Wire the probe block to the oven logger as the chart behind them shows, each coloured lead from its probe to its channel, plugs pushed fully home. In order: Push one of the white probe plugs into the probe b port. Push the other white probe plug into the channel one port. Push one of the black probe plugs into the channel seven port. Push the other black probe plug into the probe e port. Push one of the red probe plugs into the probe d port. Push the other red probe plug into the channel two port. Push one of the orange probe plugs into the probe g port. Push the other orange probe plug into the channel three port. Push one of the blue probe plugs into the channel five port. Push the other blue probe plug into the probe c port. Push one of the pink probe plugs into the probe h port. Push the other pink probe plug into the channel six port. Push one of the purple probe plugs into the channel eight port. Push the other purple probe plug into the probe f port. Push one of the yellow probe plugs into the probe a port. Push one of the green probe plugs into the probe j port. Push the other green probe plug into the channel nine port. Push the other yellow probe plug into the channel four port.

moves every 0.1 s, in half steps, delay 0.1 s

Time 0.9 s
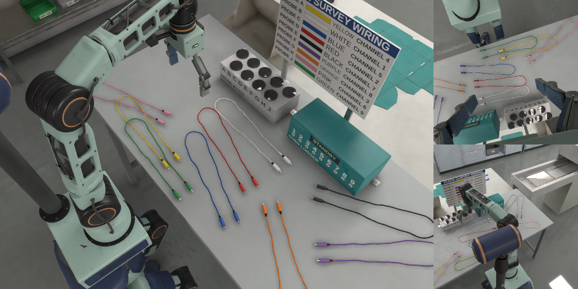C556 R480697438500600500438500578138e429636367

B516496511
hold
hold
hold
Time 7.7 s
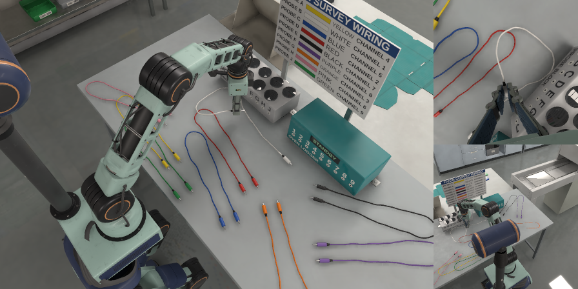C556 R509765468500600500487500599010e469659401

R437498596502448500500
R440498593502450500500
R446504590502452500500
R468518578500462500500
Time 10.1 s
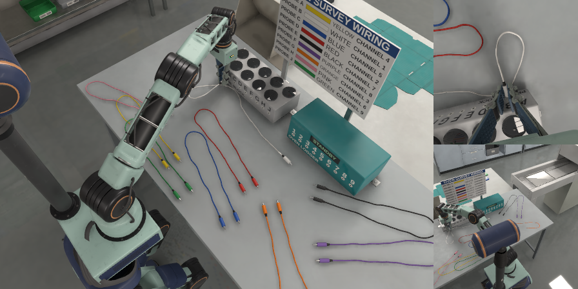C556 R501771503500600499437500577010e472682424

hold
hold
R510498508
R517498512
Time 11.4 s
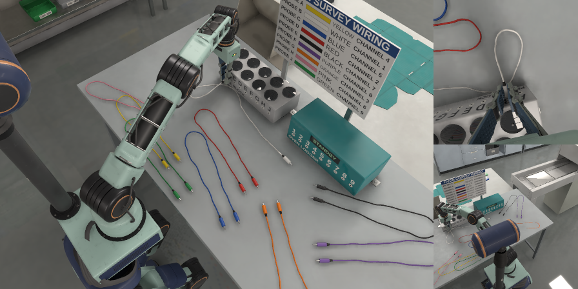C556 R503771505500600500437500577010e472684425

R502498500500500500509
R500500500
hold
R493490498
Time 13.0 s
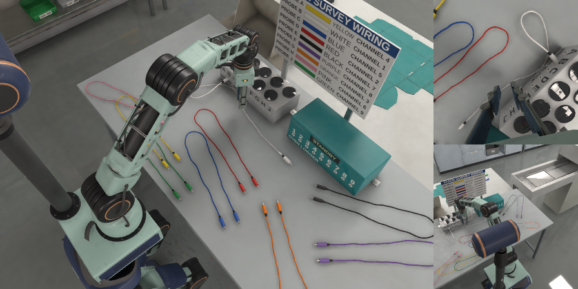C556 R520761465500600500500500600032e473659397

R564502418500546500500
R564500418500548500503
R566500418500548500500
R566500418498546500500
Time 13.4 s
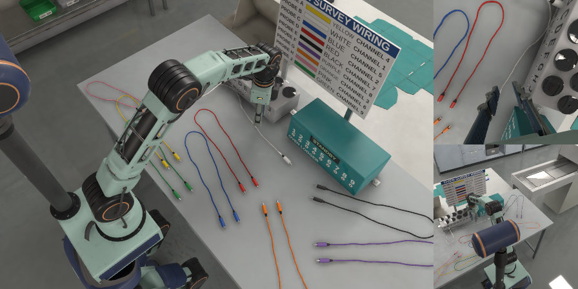C556 R535761447500600501536499593038e476658390

R563502421498546500500
R562502419500548498505e522506474
R564502418500548498500
R552510434500536500500
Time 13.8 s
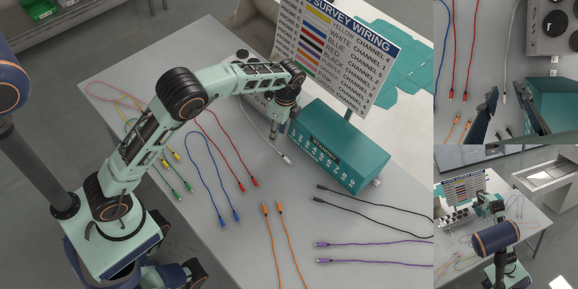C556 R549761429500600500567500574043e481659385

R532524461500522500500
R514524482500512498500
R504512493
hold
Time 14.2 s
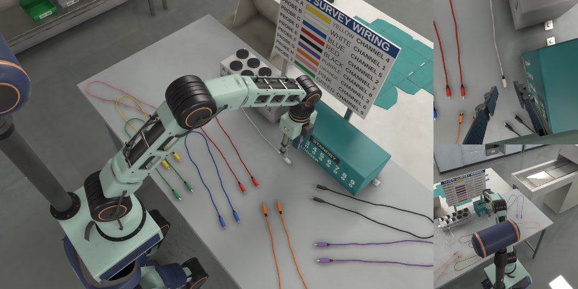C556 R556766421500600500578499563043e483661384

hold
hold
R498516500499502502488
R496534501499504502479
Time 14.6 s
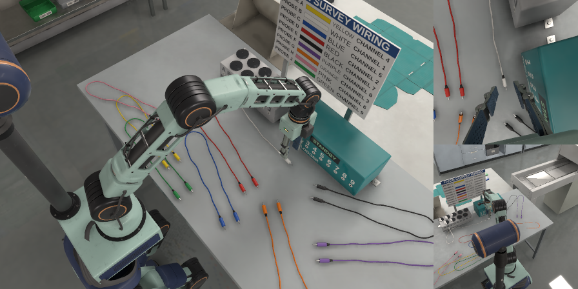C556 R556767421500600500578500562042e484662384

R497546503500504500500
R496544501500504500500
R496538499
R498530500
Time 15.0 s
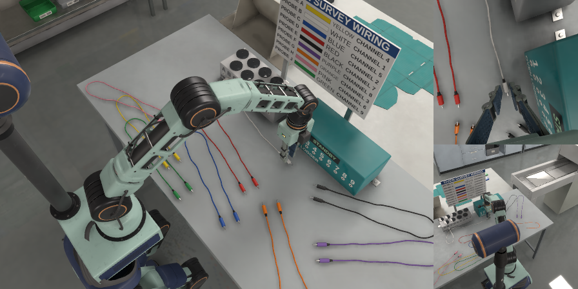C556 R555776421499600499580501560022e486665386

R500520500
R500514500
hold
hold
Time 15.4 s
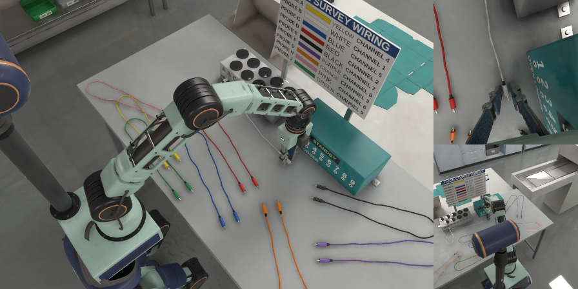C556 R555779421500600500580501560022e487666387

R500506500500500500500
R500506500500500500490
R500506500500500500490
R500506500500500500490
R500504500500500500486
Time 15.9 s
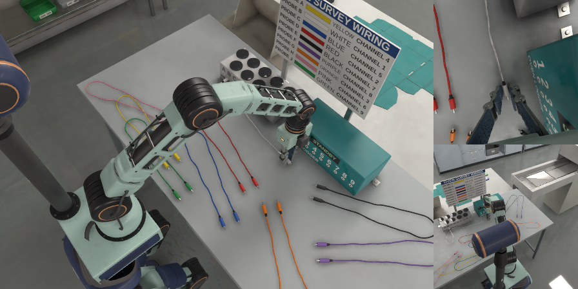C556 R555779421500600500580500560012e487666386

hold
hold
hold
hold
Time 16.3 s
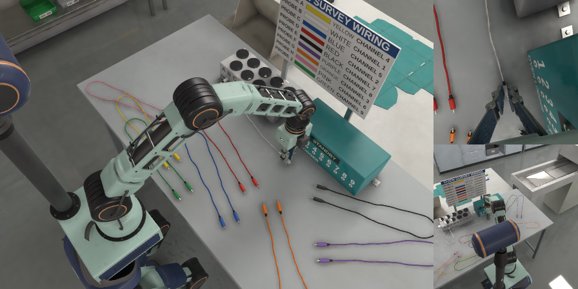C556 R555779421500600500580500560010e487666386

hold
hold
R500476500
R498450500500494500500
R491438504500466500500
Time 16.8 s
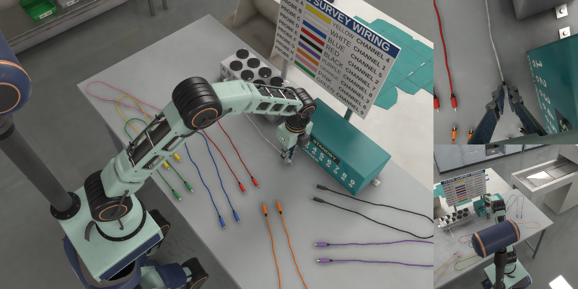C556 R554774421500600500579500562010e485664386

R483442508500436500500
R476464510498416500500
R474486511498406500500
R477498516500404502500e503496477
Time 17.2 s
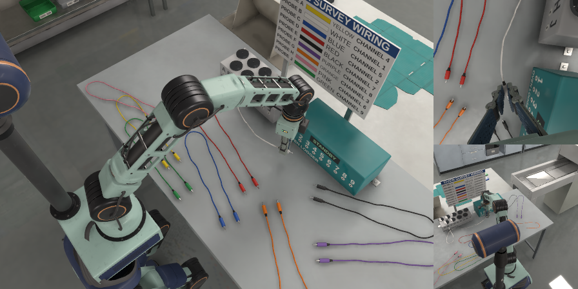C556 R550766423501600499530500595010e481659382

R480500517500404502500e509500477
R482500521500404502500
R488502528500408502500
R502514533500424500500
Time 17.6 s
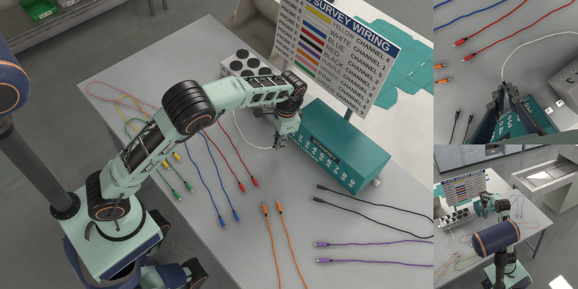C556 R546766428500600500459500591010e483660378

R516526533500444500500
R524522529500470500500
R524512523
R515502513
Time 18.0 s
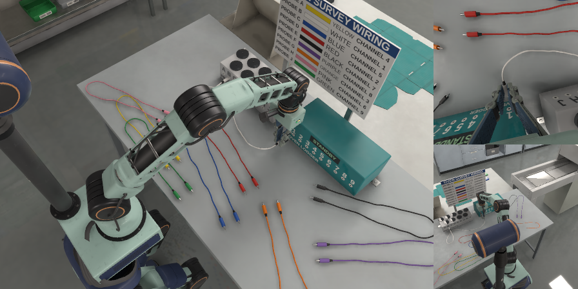C556 R550770434499600499437500577010e489666381

R505500505
hold
hold
R506502501
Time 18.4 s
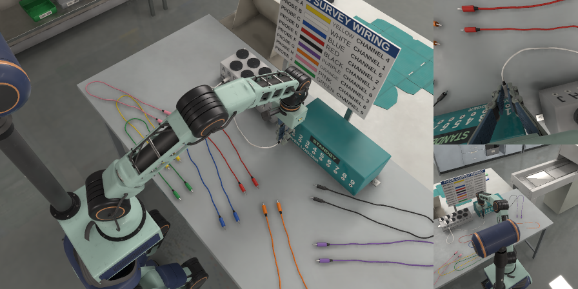C556 R551770435500600500437500577010e489666382

R513502501
R515502502
R515502502
R514502505
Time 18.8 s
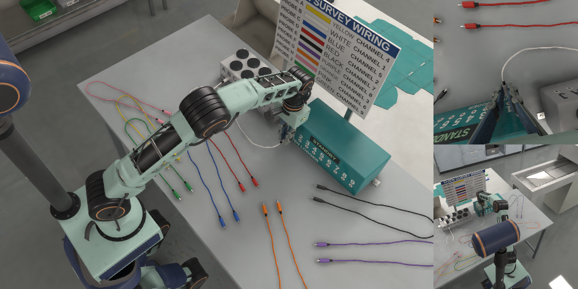C556 R554770435500600500437500578010e491669383

R512500505
R510500506
R508500506
R511500510
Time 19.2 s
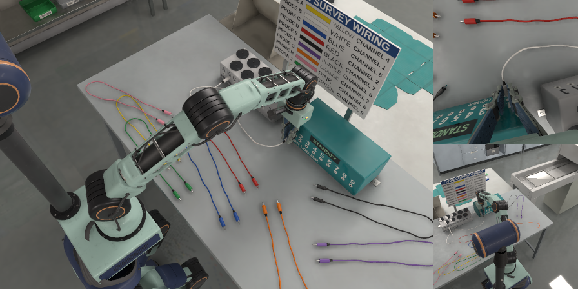C556 R556771436499600499437500578010e493671384

R515498511501500498500
R511498510
hold
R505498505
hold
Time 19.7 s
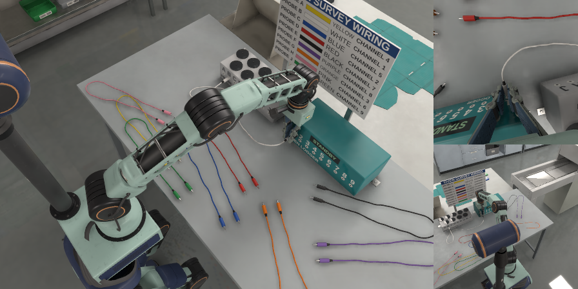C556 R557771437499600499437500578010e493672385

R507498504
R513498509
R518498514
R523498519
R523498519
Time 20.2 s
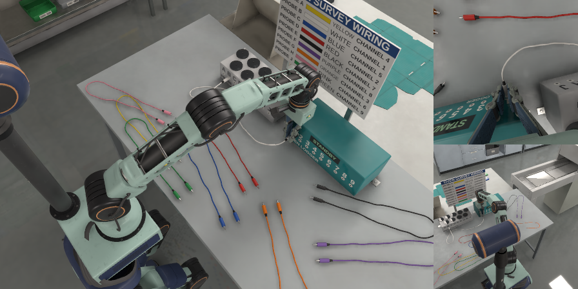C556 R558771438498600499437500578010e495675386

R513498511
R505498505
R503498503
hold
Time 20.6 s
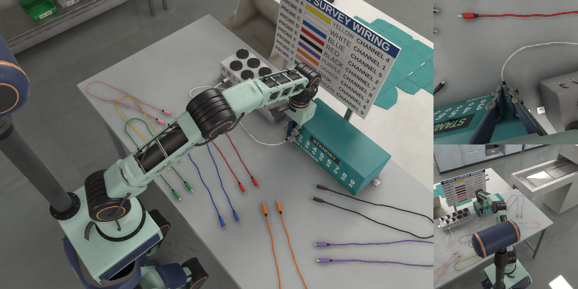C556 R558771438499600499437500578010e494674386

hold
R500500500500500500500
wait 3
R500500500500500500510
R500500500500500500509
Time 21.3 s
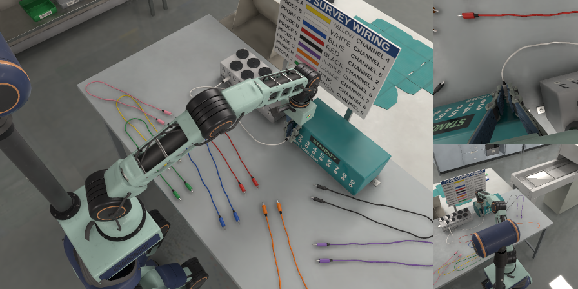C556 R558771438499600499437500578013e494674386

hold
hold
hold
R492480494501500498500
R484458485503498497504
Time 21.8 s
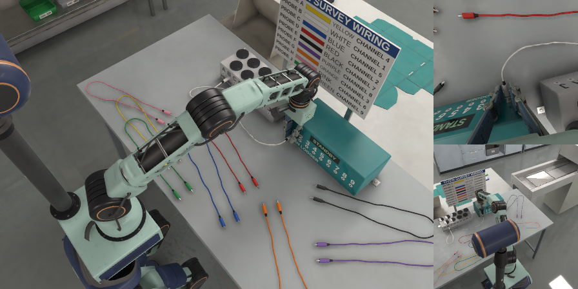C556 R558770438499600499437500578019e493672385

R474450461502484500500
R470462437500462500507
R495478429500436500500
R527492434498416500504
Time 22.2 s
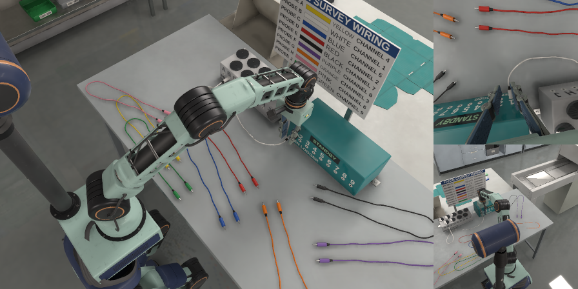C556 R553761428501600501422500563026e487662375

R549502439498406500500
R552504442498406500504
R549502441498404500500
R549502441498402500504
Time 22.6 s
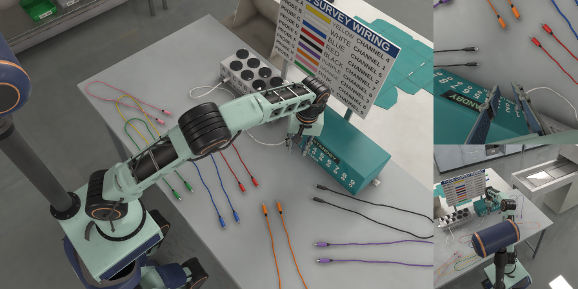C556 R563761415501600501400501497035e494667365

R549502441500404500500e530536454
R549502441500404498504e528538456
R551504438500404498500
R550504442500406498500
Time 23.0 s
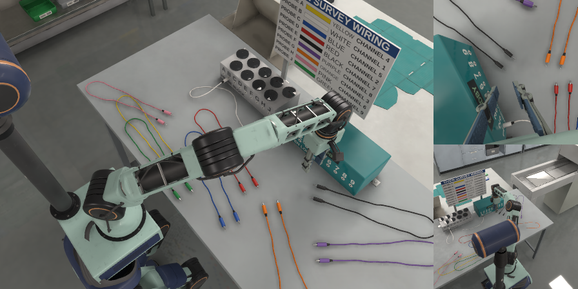C556 R574761401500600501428501430043e500676356

R539514456500428498500
R526528471498452499500
R511524487498476499500
hold
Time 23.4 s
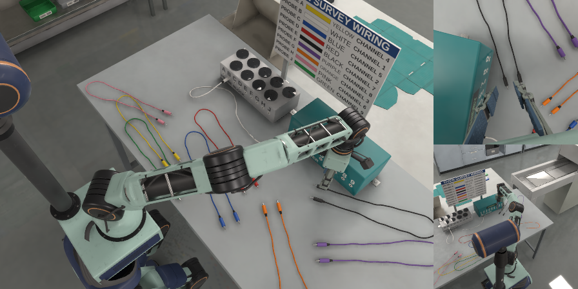C556 R582765393500600501468501405043e504682353

R500500500500498500500
hold
hold
R499516502500504500489
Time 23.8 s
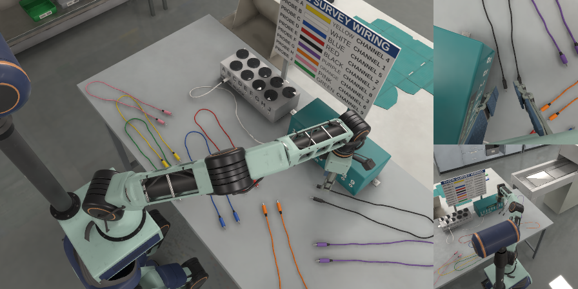C556 R582766393500600500470500404043e504682353

R499532504500508500480
R499542504500510500500
R499544504500508498487
R500538502
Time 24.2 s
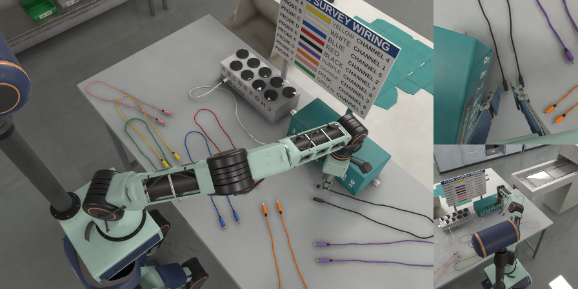C556 R582773393500600500465500406022e505685354

R500532500
R500520500
R500512500
R500506500
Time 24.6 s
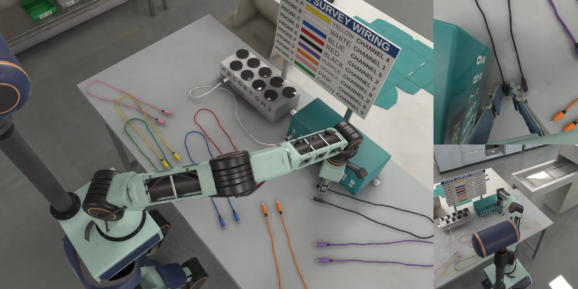C556 R582779394501600500464501407022e506686354

hold
R500506500500500502478
hold
hold
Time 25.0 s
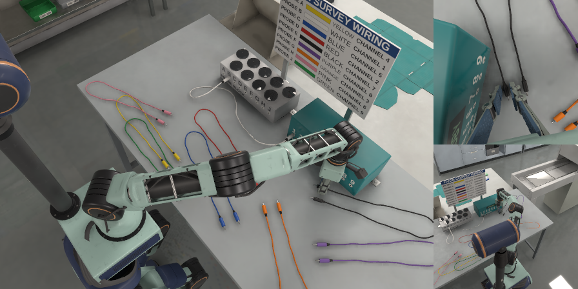C556 R582779393500600500464500407020e506687354

R500504502
hold
hold
hold
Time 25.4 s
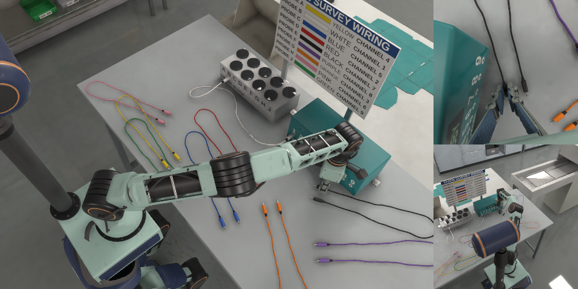C556 R582779393500600500464500407010e506687354

hold
R496476499
R490450494500508500500
R487438491500540500500
R484448492500572500500e479462499
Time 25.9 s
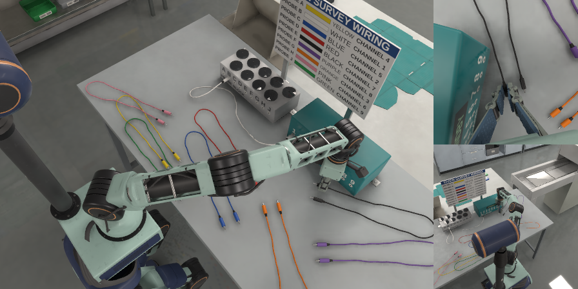C556 R580772393501600500458501409010e503681353

R484466494500590500500
R486484495500596502500
R489496499500598502500
R492498500500600500500
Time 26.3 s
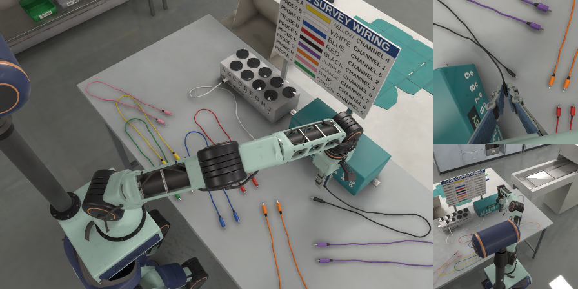C556 R577766391500600500410500457010e499675355

R492498502500598500500
R495498503500600500500
R498500507500600500500
R502500510500596500500
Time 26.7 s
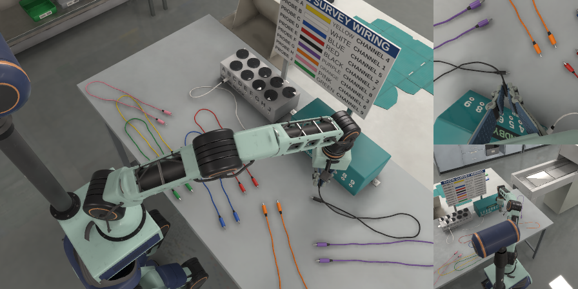C556 R576766392500600500405500532010e497671360

R513512518500580500500e509514520
R522526523500560500500e520530522
R529524526502532500500
R526512522
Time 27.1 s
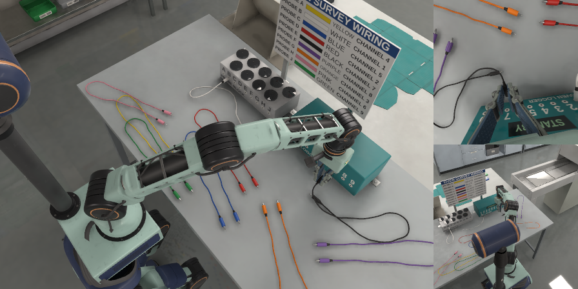C556 R579769396500600500435500576010e501677366

R515502513
hold
hold
hold
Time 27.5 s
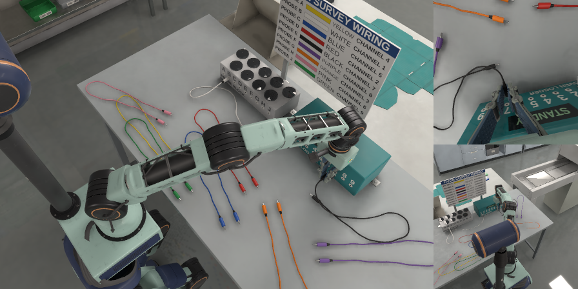C556 R582770398500600500436500577010e502679367

R506502499500502500500
R512504499
R515504501
R513502501498500500500
